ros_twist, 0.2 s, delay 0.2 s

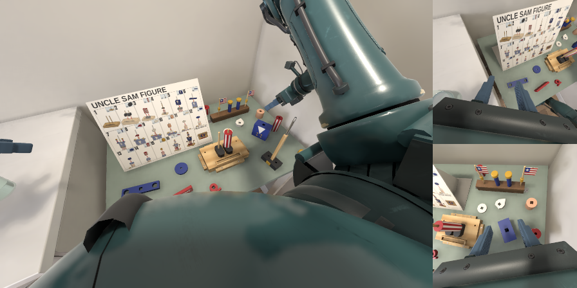R 435 -494 196, 53 15 -84, 27 -96 0, 54. L 466 253 333, 43 -37 -82, -65 -76 0, 45. Base. Head -29 52. Camera 96 -36 574, 54 -30 -78, -48 -88 0

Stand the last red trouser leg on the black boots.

right_twist: {linear: {x: -0.026, y: -0.119, z: -0.079}, angular: {x: 0.00, y: 0.04, z: -0.98}}
right_gripper: {position: 0.054}
left_twist: {linear: {x: 0.000, y: 0.000, z: 0.000}, angular: {x: 0.00, y: 0.00, z: 0.00}}
left_gripper: {position: 0.045}
cmd_vel: {linear: {x: 0.000, y: 0.000}, angular: {z: 0.00}}
head: {pan: 0.00, tilt: 0.00}
